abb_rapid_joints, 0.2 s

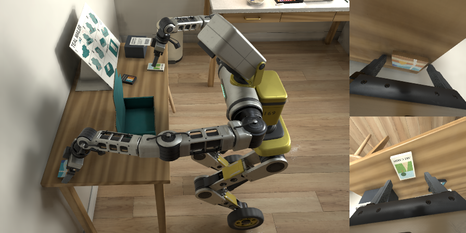R joints 116 91 -103 117 86 -86 34, 391 -414 64, 31 -3 -95, 13 99 1, 86. L joints 91 13 -97 28 86 -55 20, 743 212 16, 56 1 -83, -2 100 0, 108. Torso joints 203. Base. Camera 357 860 985, -4 -68 -73, -100 6 0
T_ROB_R: MoveAbsJ [116.2,90.6,-102.9,117.4,86.0,-86.4,34.2], vmax, fine, tool0;
T_ROB_R: g_MoveTo 85.6;
T_ROB_L: MoveAbsJ [90.9,12.5,-97.2,28.0,85.9,-55.3,20.0], vmax, fine, tool0;
T_ROB_L: g_MoveTo 108.5;
Set_torso [203.4];
Set_base [0.0,0.0,0.0];

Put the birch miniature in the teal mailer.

T_ROB_L: MoveAbsJ [91.0,12.6,-97.0,28.0,86.0,-55.3,19.3], vmax, fine, tool0;
T_ROB_L: g_MoveTo 70.5;
